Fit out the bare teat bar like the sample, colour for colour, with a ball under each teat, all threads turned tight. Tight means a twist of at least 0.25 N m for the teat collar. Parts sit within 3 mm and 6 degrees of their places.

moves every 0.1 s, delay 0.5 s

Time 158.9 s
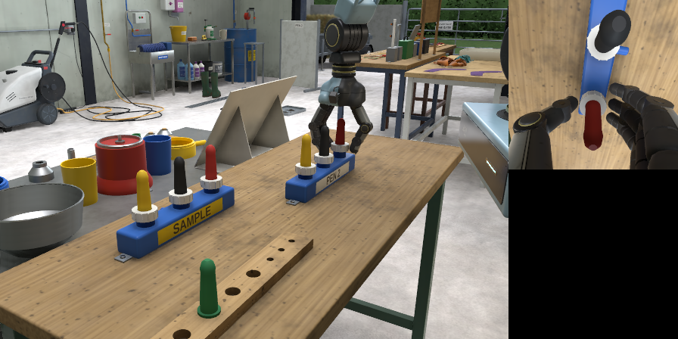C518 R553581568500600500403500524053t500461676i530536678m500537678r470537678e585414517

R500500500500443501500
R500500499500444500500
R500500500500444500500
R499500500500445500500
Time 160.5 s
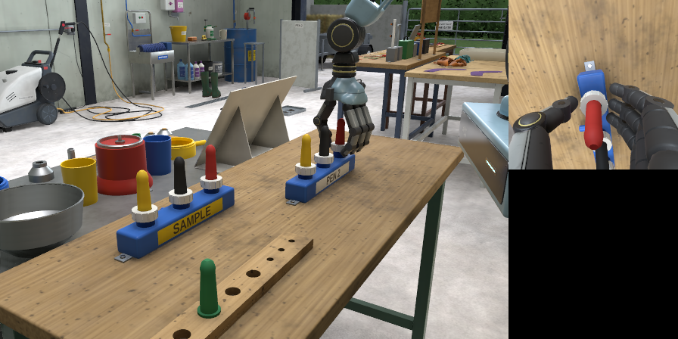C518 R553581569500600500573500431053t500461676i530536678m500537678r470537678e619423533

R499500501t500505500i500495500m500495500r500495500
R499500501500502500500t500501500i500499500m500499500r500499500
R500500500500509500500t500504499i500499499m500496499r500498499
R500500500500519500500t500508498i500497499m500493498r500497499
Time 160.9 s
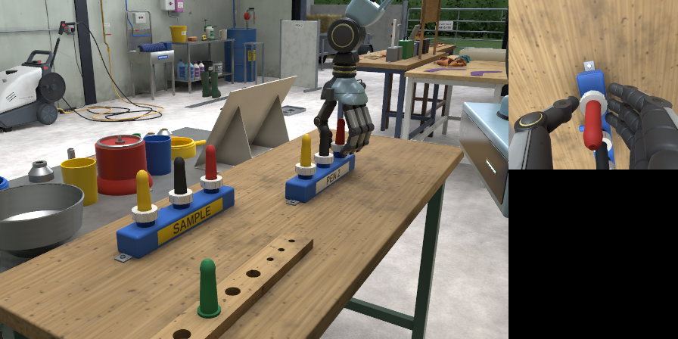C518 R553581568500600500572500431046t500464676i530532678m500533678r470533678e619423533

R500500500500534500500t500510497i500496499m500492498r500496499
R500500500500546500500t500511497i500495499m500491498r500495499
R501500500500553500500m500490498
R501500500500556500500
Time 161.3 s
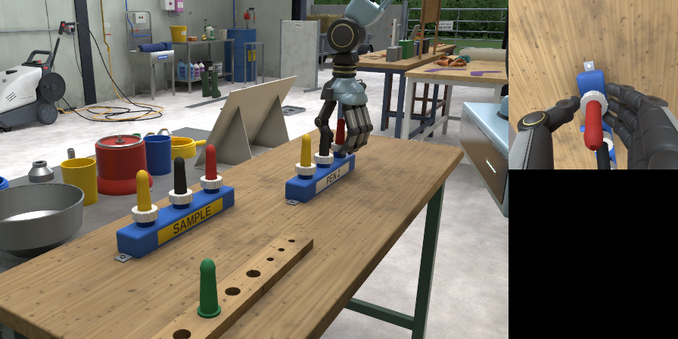C518 R553581569500600500568500427043t500466676i530529678m500533679r470529678e618423533

R501500499500556499500t500510498i500498500m500489498r500498500
R500500499500556499500
R500500499500557500500
R500500499500558500500
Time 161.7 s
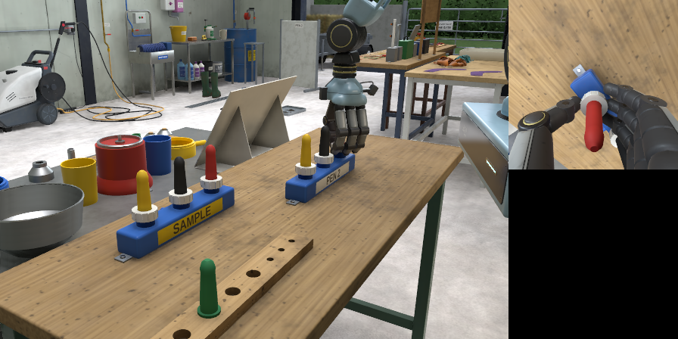C518 R553582569500600500516500401041t500469675i530525677m500533678r470525677e610420529

R500500499500558500500t500507498i500501500m500490498r500501500
R500500499500558499500m500491498
R500500499500559499500t500506498r500502500
R500501499500559499500t500506499m500490498
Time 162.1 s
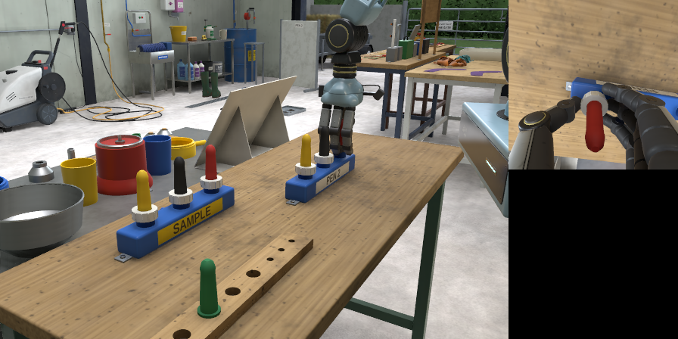C518 R554582569500600500440500420041t500469675i530523677m500533678r470523677e599416524

R500500499500559500500
R500500499500558500500
R500500499500558500500
R499500499500559499500
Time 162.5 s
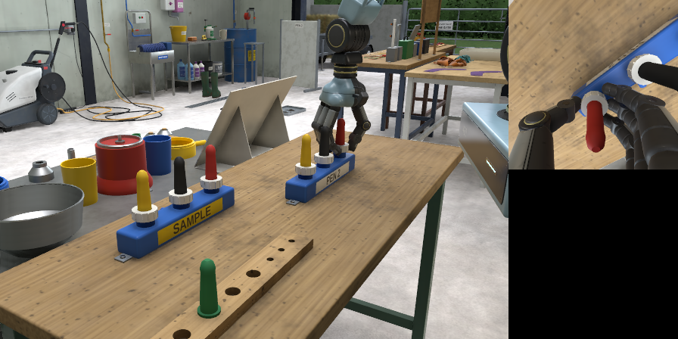C518 R554582568500600500400500490041t500469675i530524677m500533679r470524677e588414518

R499500500500559499500
R499501500500559499500
R500501500500558500500
R500500500500558500500
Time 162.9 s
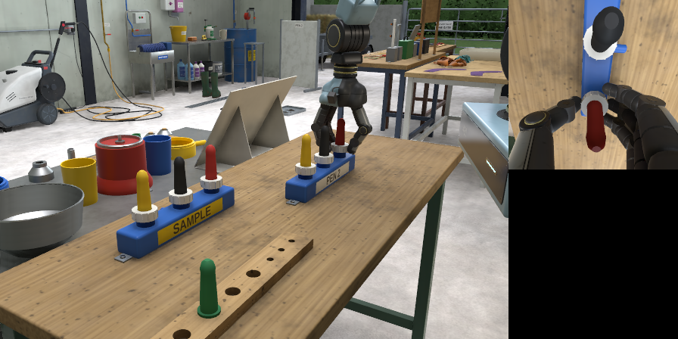C518 R553582568500600500419500559041t500469676i530524677m500533679r470525677e581414515

R500500500500557500500
R499501500500556499500t500505499i500501501
R500501500500556499500m500491498
R500500500500556499500
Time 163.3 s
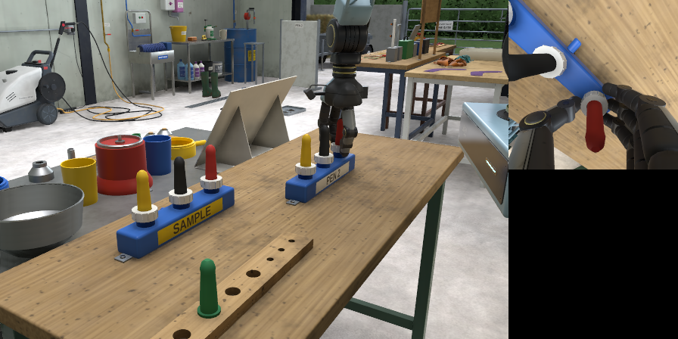C518 R553582568500600500500500600041t500469676i530524677m500533679r470525677e567415508

R500500500500555499500
R500501500500553500500
R500501500501552500500
R500500500501552499500
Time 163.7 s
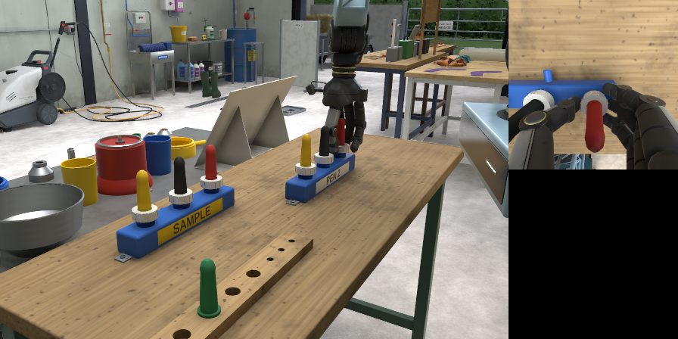C518 R552582568500600500572500569041t500468676i530525677m500533679r470525677e557418503

R500500500500552499500
R500500500500551500500m500492498
R501500500500551500500t500505498r500501500
R501500500500550499500
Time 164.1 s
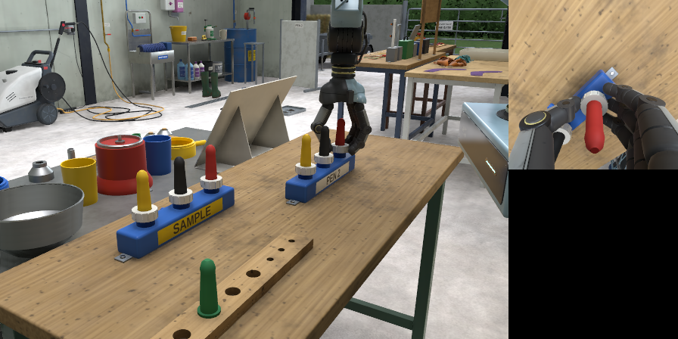C518 R552582568499600500600501500041t500468676i530525678m500533679r470525677e546422498

R501501500500550499500
R501500500500545500500t500506498m500491498
R500500500500537500500t500508498i500499499r500499500
R500500500500524500500t500509498m500490498r500498500
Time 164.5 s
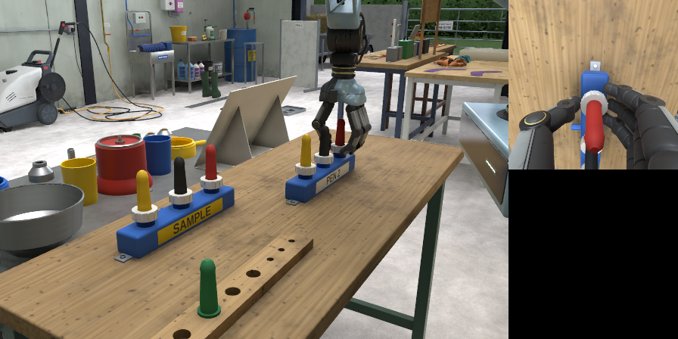C518 R552582569499600500574500433042t500468676i530525678m500533679r470525677e536428493

hold
R500500499500502500500i500499500
hold
Rt500507498m500490498
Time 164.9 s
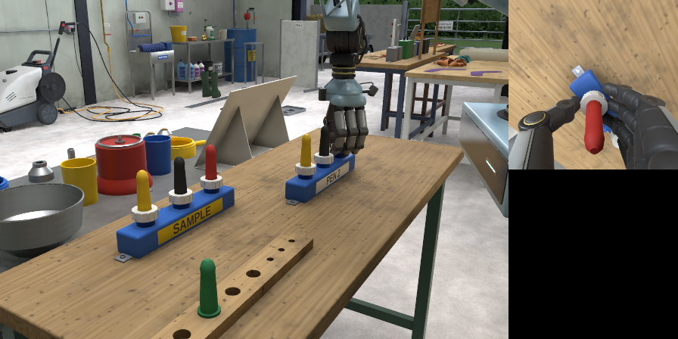C518 R553582569500600500526500403041t500468676i530525678m500533679r470526677e529433490

Rt500503499m500496499
R501500499500499500500t500500499i500501500m500501500
Rt500499500r500501500
R501500498500498500500i500502500m500501500r500502500
R500500499500493500500t500499500i500502500m500501500
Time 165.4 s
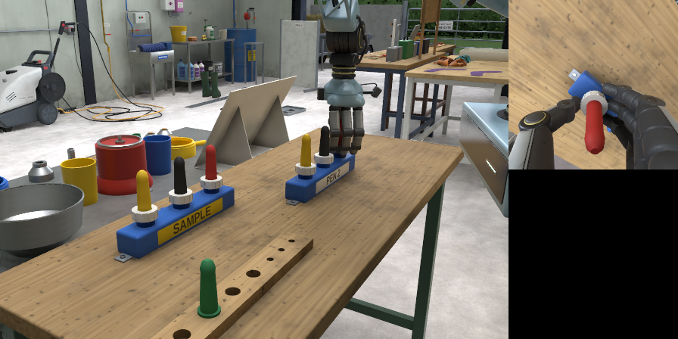C518 R552582569500600500511500401041t500468676i530523677m500533679r470524677e527435488

R500500499500487500500t500499500i500503500m500502500r500503500
R500500499500475500500t500495500i500507500m500506500r500507500
R500500500500461500500t500494500i500510501m500505500r500510501
R500499500500453500500t500494500i500509501m500502500r500509501
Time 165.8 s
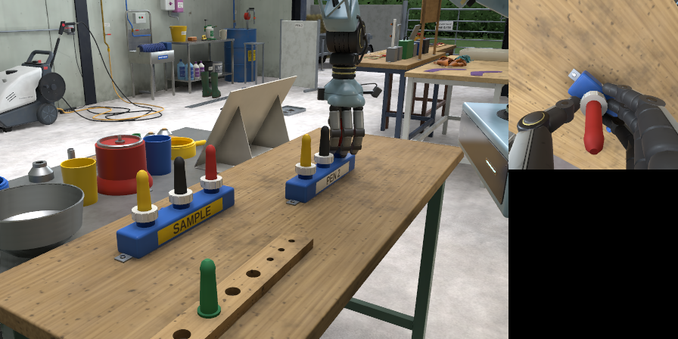C518 R553582568500600500513500401044t500466676i530524677m500534679r470524677e527435489

R501499501500451500500t500498500i500506501m500499500
R500500500500450500500m500498499
R500500500500449500500t500501500i500502500r500502500
R500500500499449500500
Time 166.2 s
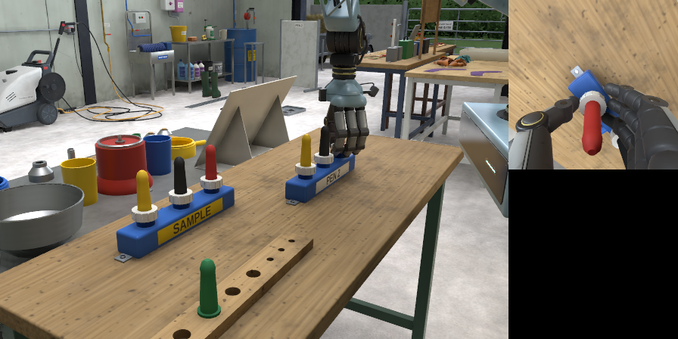C518 R553582568500600500545500411053t500462676i530530677m500538679r470531677e531431490

R500499500499449501500
R500500500500448501500
R500500500500446501500
R500500500500445500500
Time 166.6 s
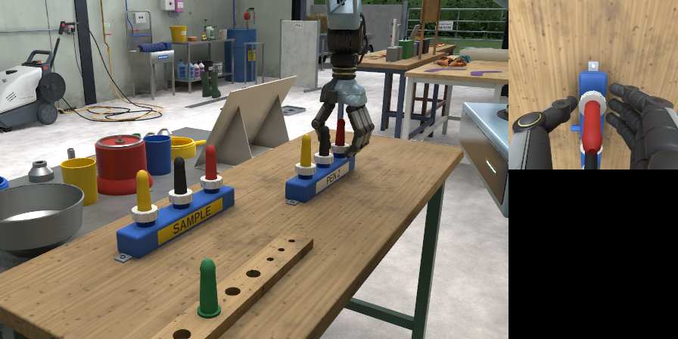C518 R553582568500600500593500462054t500460676i530536678m500537678r470536678e541425495

R500499500500445500500
R500499500500444500500
R500499500499444500500
R500500500499443500500
